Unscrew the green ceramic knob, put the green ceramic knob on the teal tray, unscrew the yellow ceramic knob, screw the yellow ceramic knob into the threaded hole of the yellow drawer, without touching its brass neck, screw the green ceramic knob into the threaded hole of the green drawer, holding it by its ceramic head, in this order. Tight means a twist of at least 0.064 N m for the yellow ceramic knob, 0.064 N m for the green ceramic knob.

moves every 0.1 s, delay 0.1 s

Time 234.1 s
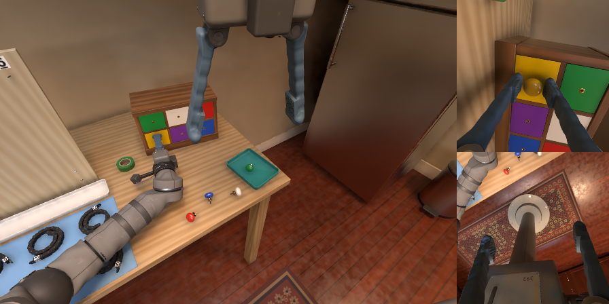C544 R507546307500600500596500527124e587503317 L435639406466513593498401513032e413621275

L500500500
hold
L500500500498501503500
L500500500491503521490
L500500501484506542500
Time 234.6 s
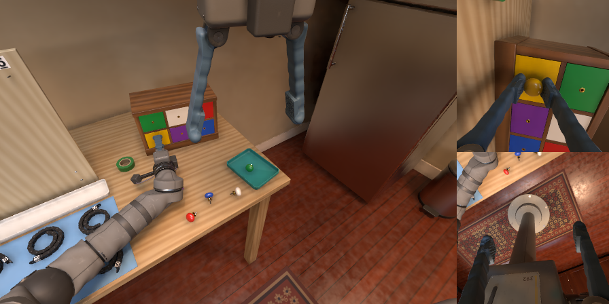C544 R507546307500600500596500527124e587503317 L435639406466512593501401513025e413620275

L500500501478507556500e485479515
L500500501477508560500e485476517
L500500501477508561500e487475518
L500500501477509561500
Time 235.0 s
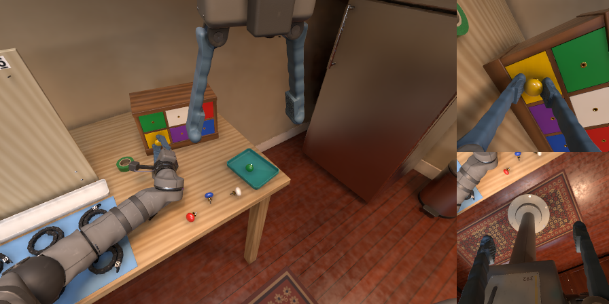C544 R507546307500600500596500527124e587503317 L435640406465513593555423532025e409614280

L500500502476509562500
L500500502476509561500
L500501502477509561504
L500501501477509561500e497473518
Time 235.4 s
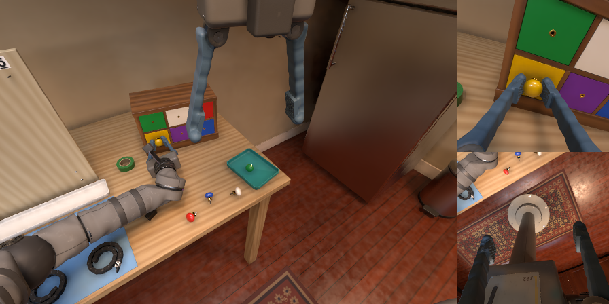C544 R507546307500600500596500527124e587503317 L435639406464514592593495537023e406606286

L500501501476509561500
L499501501476508561500
L499500501476508561500
L499500501476509561500
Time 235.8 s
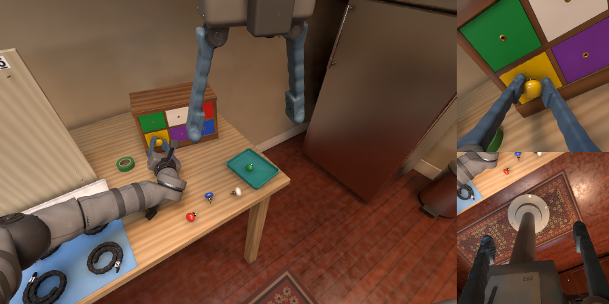C544 R507546307500600500596500527124e587503317 L435639407464513592570570518023e406597292

L499500501476509561500e505472516
L499500501478508558500e506473516
L499500500484505541500
L499500500491503522512
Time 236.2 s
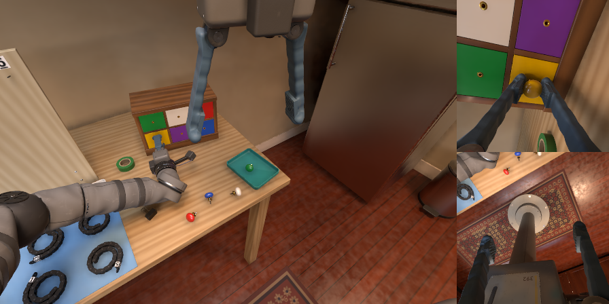C544 R507546307500600500596500527124e587503317 L435640407464512593501599488022e407588297

hold
hold
hold
L501499501502499496500
